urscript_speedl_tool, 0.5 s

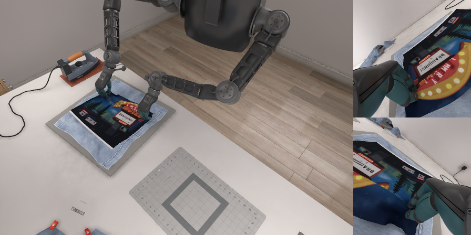R -397 951 954, -3 100 -3, -59 -4 -81, 0, tips 16 36 125, 21 51 126, 4 50 126, -13 47 122. L -160 953 802, -2 100 -3, 59 3 81, 0, tips 16 -38 124, 21 -53 126, 4 -53 125, -13 -47 122. Base. Camera 986, 1 77 64, 100 -1 0

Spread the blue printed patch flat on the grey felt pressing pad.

speedl(in_tool([-0.001, 0.000, 0.001, 0.00, 0.00, 0.00]), a=5) # right
rq_move(255) # right
set_thumb([0.009, 0.052, -0.032]) # right
set_index([-0.004, -0.030, -0.017]) # right
set_middle([0.001, -0.017, -0.010]) # right
set_ring([0.000, 0.000, 0.000]) # right
speedl(in_tool([0.001, 0.000, 0.005, 0.00, 0.00, 0.00]), a=5) # left
rq_move(255) # left
set_thumb([0.008, -0.052, -0.029]) # left
set_index([-0.003, 0.033, -0.017]) # left
set_middle([0.001, 0.015, -0.006]) # left
set_ring([0.000, 0.000, 0.000]) # left
set_base([0.000, 0.000, 0.000])
